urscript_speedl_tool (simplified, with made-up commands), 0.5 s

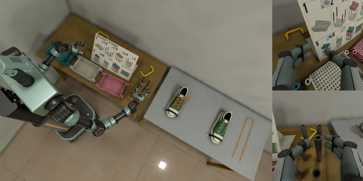R 215 1465 459, 48 30 82, 87 0 -50, 34, tips 0 -26 146, 12 25 147, -12 25 147. L -306 1416 782, 69 64 33, 43 0 -90, 34, tips 0 26 146, 12 -25 146, -12 -25 147. Base. Camera 1607, 9 96 28, 100 -9 0

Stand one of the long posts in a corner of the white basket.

right: speedl(in_tool([-0.008, -0.001, 0.010, 0.00, 0.00, 0.00]), a=5)
right: rq_move(206)
right: set_thumb([0.000, 0.009, 0.000])
right: set_index([0.000, -0.009, -0.001])
right: set_middle([0.000, -0.009, -0.001])
left: speedl(in_tool([0.000, 0.000, 0.000, 0.00, 0.00, 0.00]), a=5)
left: rq_move(187)
left: set_thumb([0.000, 0.000, 0.000])
left: set_index([0.000, 0.000, 0.000])
left: set_middle([0.000, 0.000, 0.000])
set_base([0.000, 0.000, 0.000])
